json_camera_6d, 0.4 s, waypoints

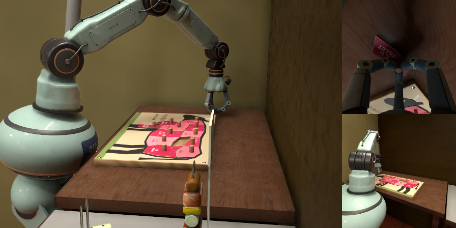R 182 -9 1736, 0 97 25, 31 23 -92, 9, tips 0 -12 131, 11 6 131, -11 6 132. Base. Camera 424, 0 -97 -24
{"arm": {"position": [0.182, -0.009, 1.736], "rotation": [0.950, -0.081, 0.303, 0.313, 0.234, -0.920], "gripper": 0.009, "thumb": [0.000, -0.012, 0.131], "index": [0.011, 0.006, 0.131], "middle": [-0.011, 0.006, 0.132]}, "base": [0.000, 0.000, 0.000]}

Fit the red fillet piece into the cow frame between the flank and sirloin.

{"arm": {"position": [0.182, -0.025, 1.730], "rotation": [0.947, -0.083, 0.311, 0.322, 0.234, -0.918], "gripper": 0.000, "thumb": [0.000, 0.001, 0.122], "index": [-0.007, -0.004, 0.116], "middle": [0.008, -0.005, 0.116]}, "base": [0.000, 0.000, 0.000]}
